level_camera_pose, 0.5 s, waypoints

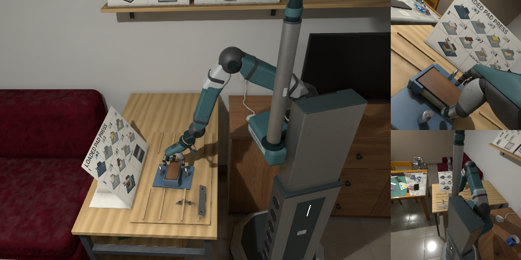R -145 1038 1022, -2 100 -8, -99 -1 11, 42, tips 15 7 124, 15 84 125, 6 44 67. Base. Camera 1099, -3 63 78, 100 4 0
R464759506498600492401499511042t500500500i500500500m500500500 B500500500

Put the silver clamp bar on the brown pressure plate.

R464756507499600493401499511036t501506500i500494500m500499506
